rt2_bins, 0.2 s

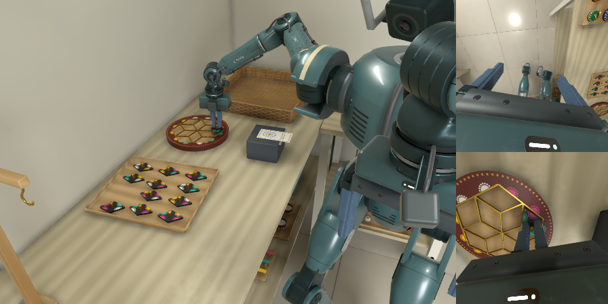R -30 -671 49, -1 0 -100, -45 89 0, 11. L 516 152 426, 0 0 -100, 0 -100 0, 110. Base. Camera 832 207 749, -60 -57 -56, -67 74 -4

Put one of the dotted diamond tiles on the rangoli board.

0 128 128 123 128 128 128 255 128 128 128 128 128 128 0 128 128 128
